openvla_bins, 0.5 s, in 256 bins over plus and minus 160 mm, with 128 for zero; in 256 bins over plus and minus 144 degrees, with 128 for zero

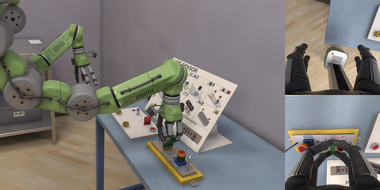R 95 160 1008, -3 92 39, -44 -36 82, 0, tips 19 -5 144, 18 6 145, -18 11 146, -18 -10 146. L -290 -67 1425, 15 93 34, 57 20 -79, 126, tips 18 74 147, 18 -74 147, -18 -74 147, -18 74 147. Base. Camera 598, 6 -92 -38

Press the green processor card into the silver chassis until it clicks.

128 131 130 128 128 128 0 128 128 128 128 128 128 128 128 128 128 128 128 128 128 128 128 128 128 255 128 128 128 128 128 128 128 128 128 128 128 128 128 128 128
